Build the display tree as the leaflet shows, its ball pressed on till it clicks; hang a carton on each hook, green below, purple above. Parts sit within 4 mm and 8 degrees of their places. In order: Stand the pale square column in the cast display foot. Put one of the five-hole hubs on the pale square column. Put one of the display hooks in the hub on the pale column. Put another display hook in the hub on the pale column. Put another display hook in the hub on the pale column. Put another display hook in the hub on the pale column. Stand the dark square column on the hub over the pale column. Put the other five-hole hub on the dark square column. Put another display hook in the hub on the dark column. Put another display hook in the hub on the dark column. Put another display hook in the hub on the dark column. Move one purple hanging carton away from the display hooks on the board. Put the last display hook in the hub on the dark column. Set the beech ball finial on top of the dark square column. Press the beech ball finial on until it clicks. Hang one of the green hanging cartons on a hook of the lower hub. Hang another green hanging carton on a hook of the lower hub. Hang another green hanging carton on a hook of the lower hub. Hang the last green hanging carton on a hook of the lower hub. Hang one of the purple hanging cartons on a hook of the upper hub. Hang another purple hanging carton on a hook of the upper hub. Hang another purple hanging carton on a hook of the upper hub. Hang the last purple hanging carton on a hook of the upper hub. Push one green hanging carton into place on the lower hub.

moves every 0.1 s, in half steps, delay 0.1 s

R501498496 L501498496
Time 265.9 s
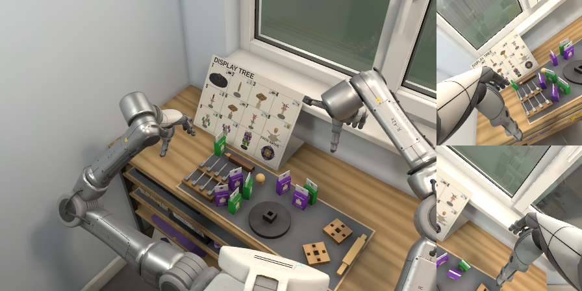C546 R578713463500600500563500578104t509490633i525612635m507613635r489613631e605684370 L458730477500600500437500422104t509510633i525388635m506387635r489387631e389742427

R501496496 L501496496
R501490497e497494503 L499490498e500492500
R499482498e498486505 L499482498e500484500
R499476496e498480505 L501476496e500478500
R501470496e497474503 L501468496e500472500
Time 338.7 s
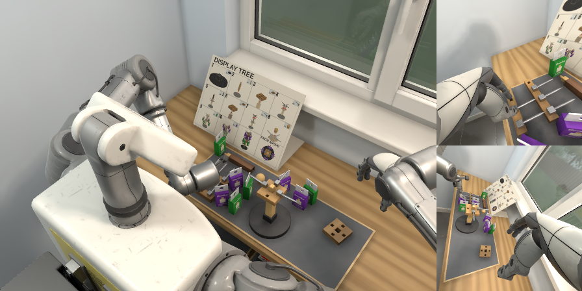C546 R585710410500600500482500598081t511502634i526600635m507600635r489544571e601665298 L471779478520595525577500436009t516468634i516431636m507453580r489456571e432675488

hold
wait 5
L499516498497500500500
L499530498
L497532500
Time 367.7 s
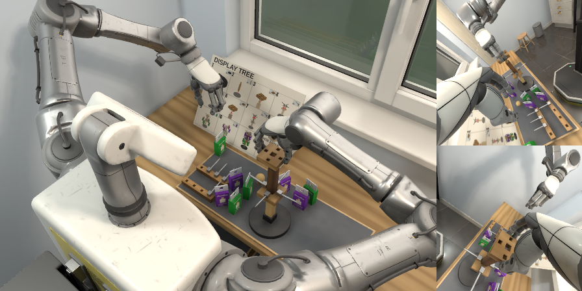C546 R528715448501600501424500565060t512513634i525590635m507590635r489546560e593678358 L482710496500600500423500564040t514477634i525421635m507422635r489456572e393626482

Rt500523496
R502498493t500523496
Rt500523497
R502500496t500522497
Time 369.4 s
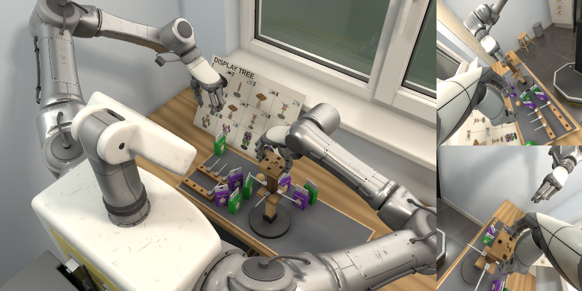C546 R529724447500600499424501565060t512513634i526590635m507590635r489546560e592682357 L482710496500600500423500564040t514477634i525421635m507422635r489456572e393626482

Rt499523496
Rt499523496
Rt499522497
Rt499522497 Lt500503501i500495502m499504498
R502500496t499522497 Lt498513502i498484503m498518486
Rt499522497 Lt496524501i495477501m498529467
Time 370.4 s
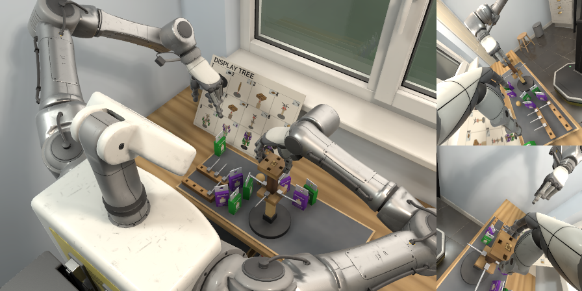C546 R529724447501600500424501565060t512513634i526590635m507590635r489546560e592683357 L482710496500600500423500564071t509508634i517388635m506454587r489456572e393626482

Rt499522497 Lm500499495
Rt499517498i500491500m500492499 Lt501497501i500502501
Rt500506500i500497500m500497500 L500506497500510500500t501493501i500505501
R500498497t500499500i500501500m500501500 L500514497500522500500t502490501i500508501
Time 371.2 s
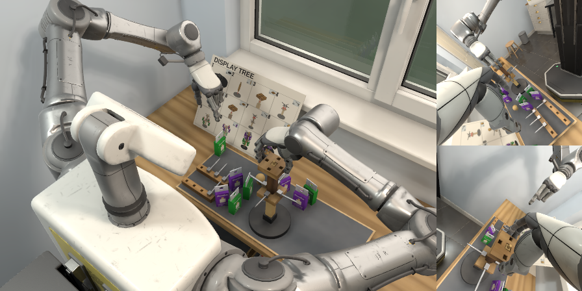C546 R529724447501600500424501565064t512511634i526591635m507591635r489546560e592683357 L481715497500600500441500580053t511496634i516402636m506453581r489456572e399630485

R500474494t499493500i500507500m500507500r500499503 L497536497501552502500t502490500i500510500
R505452493500502500500t499491500i500508500m500508500r500499506 L497536497500552500500t502491500i500510500e566526513
R527450477500510500500t499493500i500505500m499505500r500499507 L497536497501552502500t502491500i500510500
R554460459500518500500t500497500r500499506 L499534498501552502500t502492500i500511500
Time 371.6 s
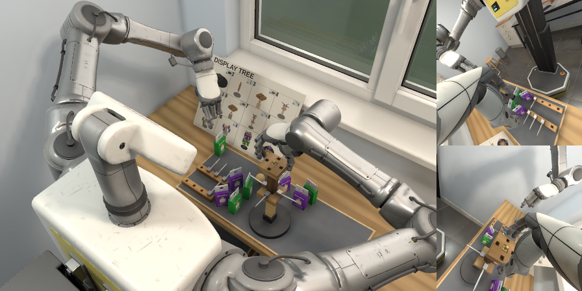C546 R529719447501600500424501565077t511505634i526598636m508598635r489545563e593680357 L481724497501600500476500597036t513485634i516414636m506453581r489456572e410635488

R578474444501526502500r500499505 L500534497501552502500t501493500i500511500
R590486437500532503500r500499504 L499534496501552502500t501493500i499506500
R593492434498534501500r500499502 L497534497501552502500t502491500i500506499
R592494435500532500500r500499501 L497536500501552502500t500499500i500505499
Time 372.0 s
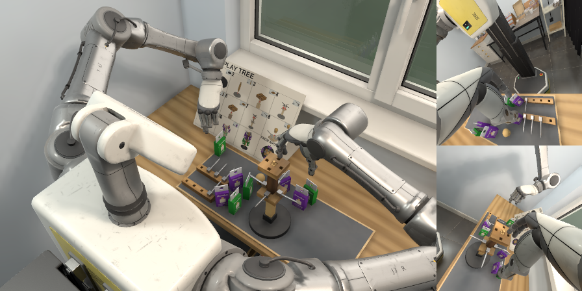C546 R547713435500600500440500580081t511502634i526599635m507600635r489544571e601675334 L480732497500600500520500598019t514475634i516426636m506453581r489456572e424642489

R592494435499532498500 L496536501501552502500t501491498i502515497m500500498r500500498
R592492435499532498500e508468401 L494536500503552503500t500499500i500502500m500500499r500500499
R592492435500532500500 L497536500503552500500t500497500m501500500r500500501e554514493
R592492435498532501500 L499534498503552500500t500496500i500501500m500500501r500500501
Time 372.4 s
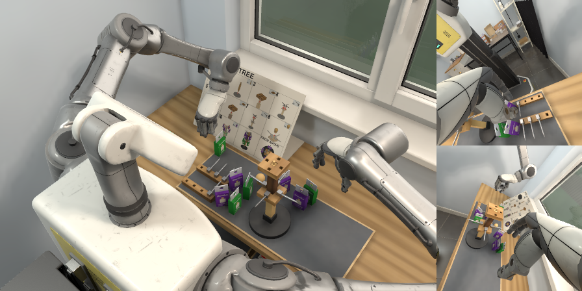C546 R565711423501600500459500591081t511502634i526599635m507600635r489543571e603671317 L480740497500600500552500585008t515468633i518437634m506453579r489456570e431645489

R585492439498530501500 L496534498501552502500t501485496i502514496m500500497r500500497
R572494449499526498500 L494536500501552502500t500499500i499498500m499500500r500500499
R541496471499516498500 L496536501503552500500t499504501m500500501r500500501
R512498490 L496536501503552500500
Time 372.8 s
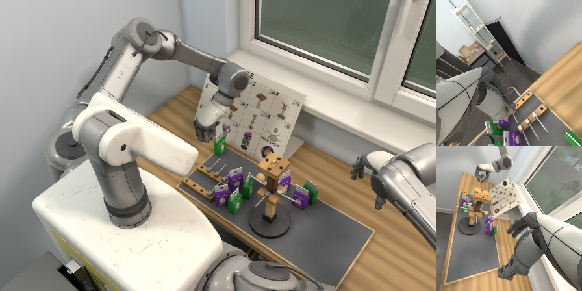C546 R584710410500600500480500598081t511502634i526599635m507600635r489543571e601664298 L480748498500600500581500559000t517460632i518441633m507453578r489456569e439647487

L494536502500552500500
L496536501500552500500
L496536498501552502500e513522497
L494534500503552500500e512524498
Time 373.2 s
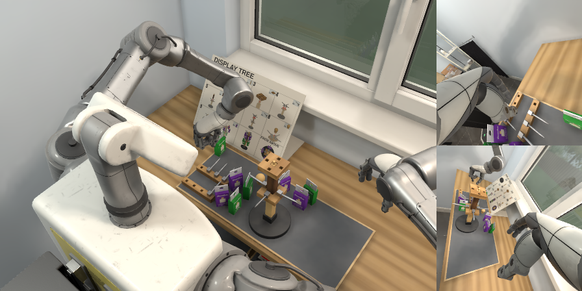C546 R586710409500600500482500598081t511502634i526599635m507600635r489543571e601663297 L479756498500600500597500523010t516468634i516432635m507453580r489456572e445649486

L494536500502552499500e517516496
L496536501500552500500e525508492
L496534501500552500500e520506493
L494534500502550499500e507520499
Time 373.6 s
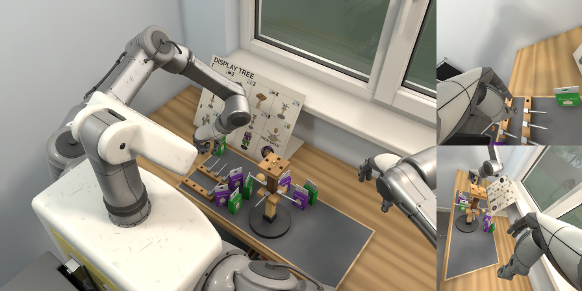C546 R586710409500600500482500598081t511502634i526599635m507600635r489543571e601663297 L478766498500600500598500478010t515468634i516432635m507453580r489456572e448652485

L494536500503550500500e498526501
L494538500503550500500
L496544498500540500500
L497542500500528500500
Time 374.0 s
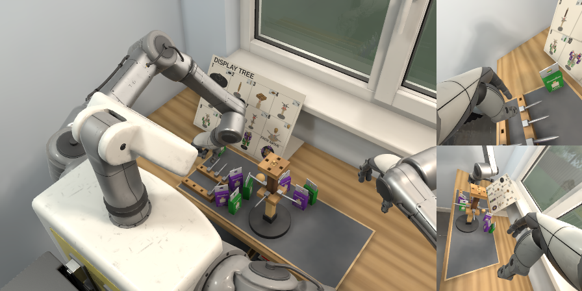C546 R586710409500600500482500598081t511502634i526599635m507600635r489543571e601663297 L478773499500600501585501447010t515468634i516432635m507453580r489456572e448655485

L497528500502514499500
R497498500 L497508500502504499500
hold
hold
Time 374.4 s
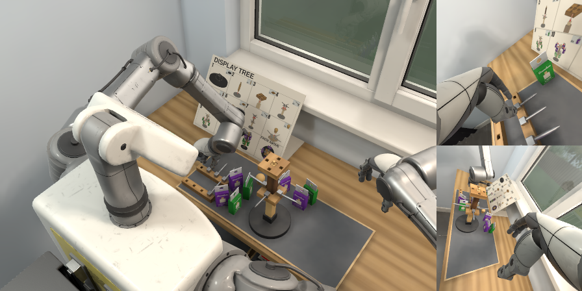C546 R586710409500600500482500598081t511502634i526599635m507600635r489543571e601663297 L478779499500600501577501436010t515468634i516432635m507453580r489456572e450659485

hold
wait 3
R494498502 L496498501
hold
L497500500
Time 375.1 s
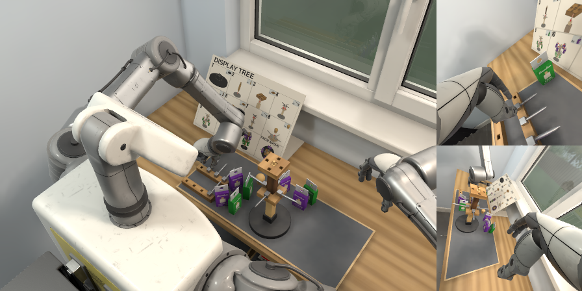C546 R586710410500600500482500598081t511502634i526599635m507600635r489543571e601663298 L478779499500600501577501436010t515468634i516432635m507453580r489456572e449659485

hold
hold
L499514498
L497530497
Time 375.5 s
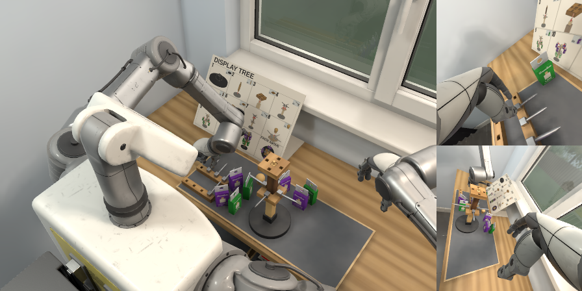C546 R586710410500600500482500598081t511502634i526599635m507600635r489543571e601663298 L478779499500600501577501436010t515468634i516432635m507453580r489456572e449659485

L496534498
L497528500
L497516500
L499504498
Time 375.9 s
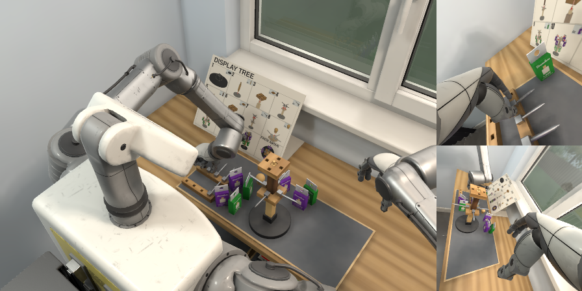C546 R586710410500600500482500598081t511502634i526599635m507600635r489543571e601663298 L478786499500600501577501436010t515468634i516432635m507453580r489456572e451665484

hold
hold
L497498500
Lt500498500
Lt501495500i500503500
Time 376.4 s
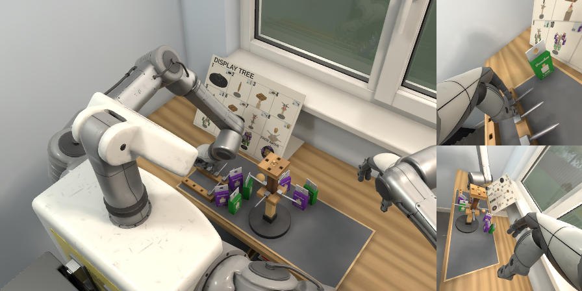C546 R586710410500600500482500598081t511502634i526599635m507600635r489543571e601663297 L478787499500600501577501436010t515468634i516432635m507453580r489456572e451665484

hold
Lt500496500
Lt500501500i500503500
Li500503501
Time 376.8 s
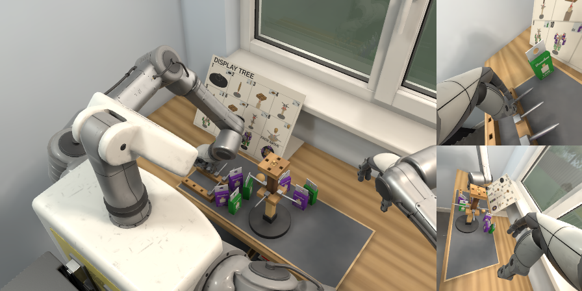C546 R586710410500600500482500598081t511502634i526599635m507600635r489543571e601663298 L478786499500600501577501436004t516464634i517434635m507453580r489456572e451665484

Li500503501
Li501505500
Li501507500
Lt500497500i500504499
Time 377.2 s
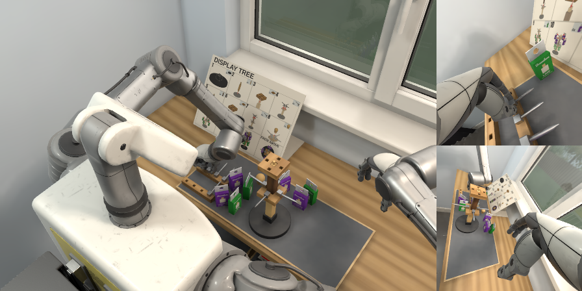C546 R586710410500600500482500598081t511502634i526599635m507600635r489543571e601663298 L478786499500600501577501436005t516466634i517438636m507453580r489456572e451665484

Lt501491498i501508497m500500498r500500498
Lt501486496i502512494m500500496r500500497
L499496498t501486496i502513495r500500497
L497480500t501486496i502513495m500500497r500500497
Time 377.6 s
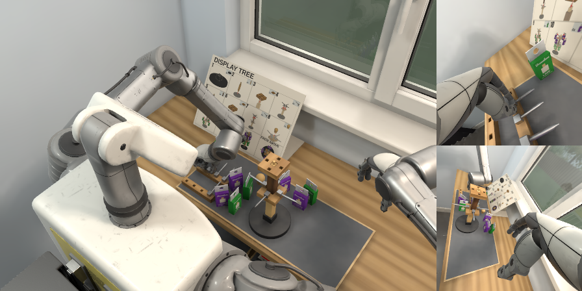C546 R586710410500600500482500598081t511502634i526599635m507600635r489543571e601663298 L478786499500600501577501436002t516464634i517439635m507453577r489456569e451665484

L499462498499502498500t501486496m500500497r500500497
L507442489497508500500t501486496m500500497r500500497
L516428479498516501500t501486496m500500497r500500497
L526414472500522500500t501486496m500500497r500499497
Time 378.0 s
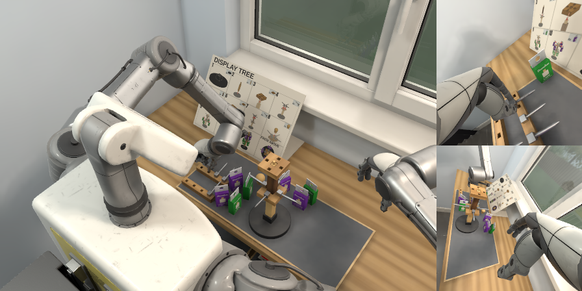C546 R586710410500600500482500598081t511502634i526599635m507600635r489543571e601663297 L479777497500600500574500433002t516464634i517439635m507452574r489456566e449659485

L530408467500524500500t501486496m500500497r500499497
L533404464500526500500t501486496m500500497r500499497
L533404464500528500500t501486496m500500497e514424483
L533404464500528503500t501486496m500500497r500499498
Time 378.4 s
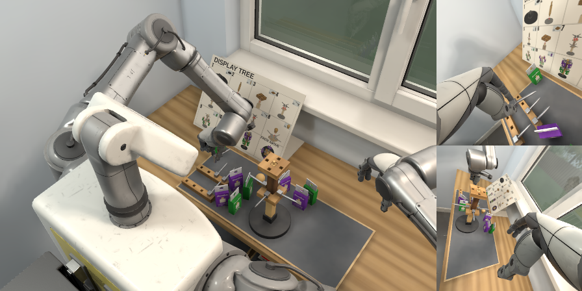C546 R586710410500600500482500598081t511502634i526599635m507600635r489543571e601663297 L486757490501600501560500420002t516464634i517439635m507452570r489455562e450642484

L533406464498528501500t501486496m500499498
L534408463500530500500t501486496r500498499
L536408459500532500500t501486496
L539412456498534501500t501486496
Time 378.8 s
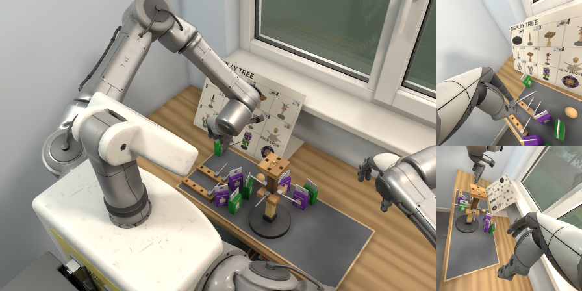C546 R586710410500600500482500598081t511502634i526599635m507600635r489543571e601663298 L494737483500600501541501409003t516464634i517439635m507451568r489454560e451625479

L544416453498538501500t501486496
L548420449500540500500t501486496
L551424446499542498500t501486496e505446469
L553432442499546498500t501486496e507450468
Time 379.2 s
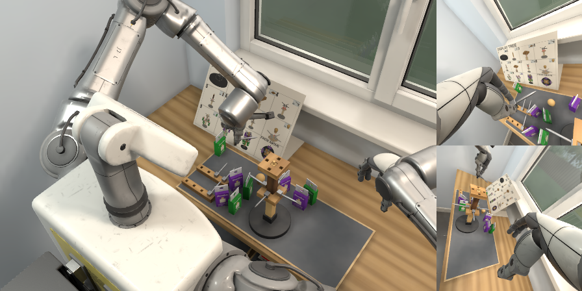C546 R586710410500600500482500598081t511502634i526599635m507600635r489543571e601663298 L505719472500600501513501401003t516464634i517439635m507451568r489453560e451612474

L556440439500550500500t501486496
L564456433500554500500t501486496
L568474429499558498500t501486496
L570492428499560498500t501486496
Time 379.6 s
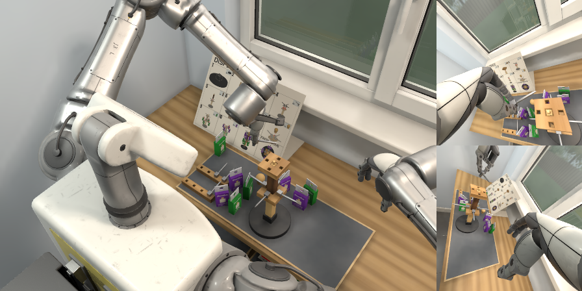C546 R586710410500600500482500598081t511502634i526599635m507600635r489543571e601663298 L518708458500600501474501403003t516464634i517439635m507451568r489453560e453602467

L567508428499558498500t501486496
L553524442499546498500t501486496e541520489
L537532461499532498500t501486496e536524493
L517524480499518498500t501486496e521520500
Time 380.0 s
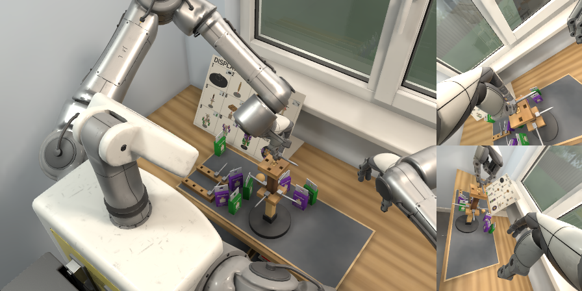C546 R586710410500600500482500598081t511502634i526599635m507600635r489543571e601663298 L532711445500600501440500420003t516464634i517439635m507451568r489453560e462604463

L502508493t501486496
Lt501486496
Lt501486496
Lt501486496
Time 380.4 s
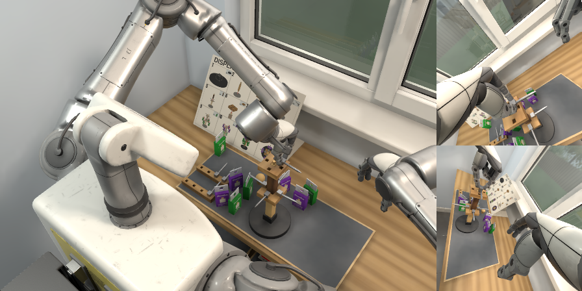C546 R586710410500600500482500598081t511502634i526599635m507600635r489543571e601663298 L534713443500600500436500424003t516464634i517439635m507451568r489453560e464606463

Lt501486496
L497498500499498498500t501486496
L494498502495496494500t501486496
L494496505491492489500t501486496
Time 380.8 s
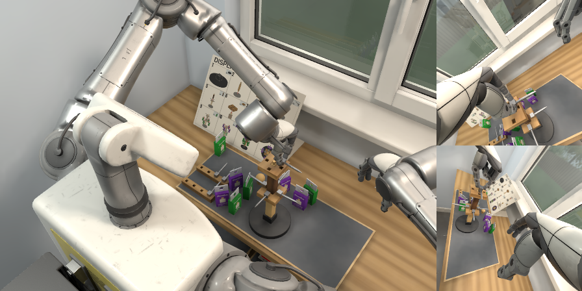C546 R586710410500600500482500598081t511502634i526599635m507600635r489543571e601663298 L534713443501600499436500423003t516464634i517439635m507451568r489453560e464606463

L494496505490490488500t501486496
L493496504491492489500t501486496
L494498500495496494500t501486496
L497498500t501486496i502513496
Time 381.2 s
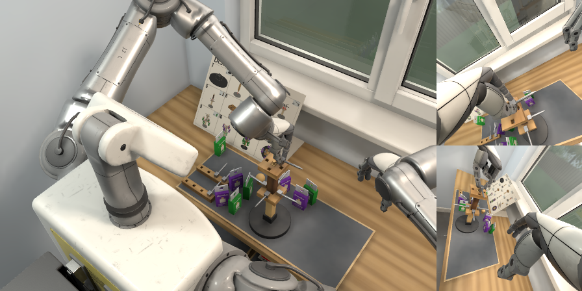C546 R586710410500600500482500598081t511502634i526599635m507600635r489543571e601663298 L533713444509599493441500419003t516464635i517439635m507451568r489453560e460607467

Lt501486496
Lt501486495
Lt501486495
Lt501487496
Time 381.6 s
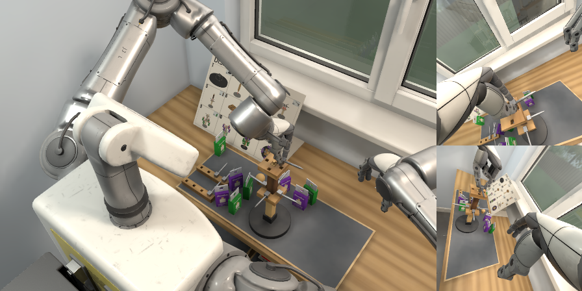C546 R586710410500600500482500598081t511502634i526599635m507600635r489543571e601663298 L534713444509599493441500419002t516464634i517439636m507451568r489453560e460608467

Lt501487496
L496498498t501487496
L496500498t501487496
L496506498t501487496
L497512500500502497500t501487496
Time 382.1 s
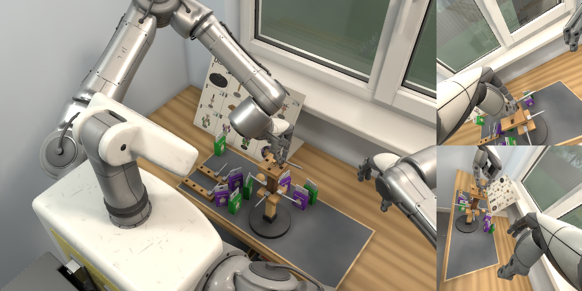C546 R586710410500600500482500598081t511502634i526599635m507600635r489543571e601663298 L533713444509599493441500419002t516464634i517439636m507451568r489453560e460608467

L497514500t501487496
L497516500500500500500t500487496
L496522498t500487496
L494524500t500488496
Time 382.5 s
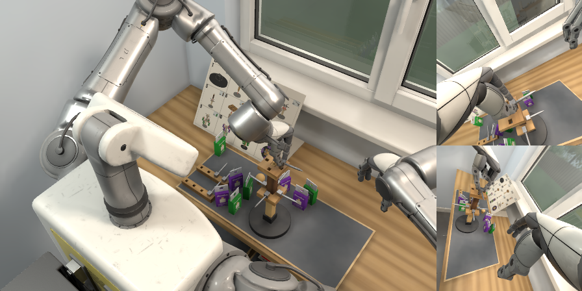C546 R586710410500600500482500598081t511502634i526599635m507600635r489543571e601663298 L534716444510599493441500420002t516463634i517438636m507451568r489453560e461611468

L496516501t500488496
Lt500487496
Lt500487496
Lt500486496
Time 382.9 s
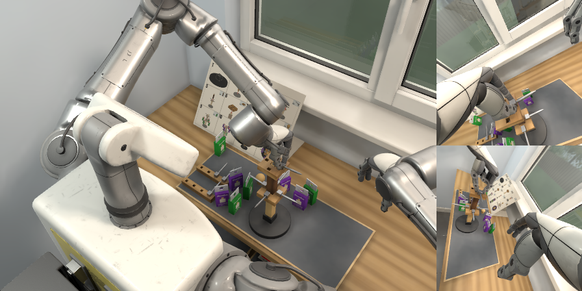C546 R586710410500600500482500598081t511502634i526599635m507600635r489543571e601663298 L534719444510599493441500419003t516464634i517439636m507451568r489453560e462612468

Lt500487496
Lt500487496
L496498498t500486496
Lt500486496
Lt500486496
